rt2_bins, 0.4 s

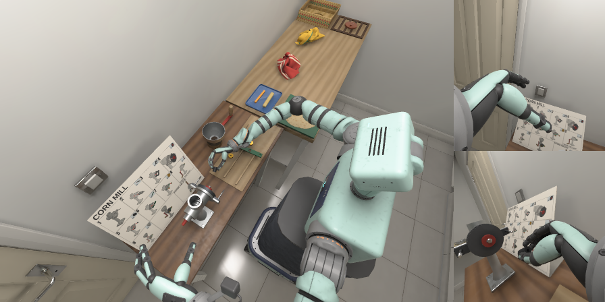R 506 69 145, -25 90 -36, 90 35 25, 13, tips 12 27 104, 18 52 105, 4 52 105. L 370 418 515, 61 -61 -50, -77 -60 -22, 81, tips 13 10 103, 18 -89 104, 3 -89 105. Base. Camera 244 391 982, 27 -43 -86, -85 -53 0

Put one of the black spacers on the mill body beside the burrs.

0 140 152 145 173 181 85 220 128 128 128 128 128 128 128 128 128 128 128 128 128 128 128 0 128 128 128 128 128 128 128 128 128 128 128 128
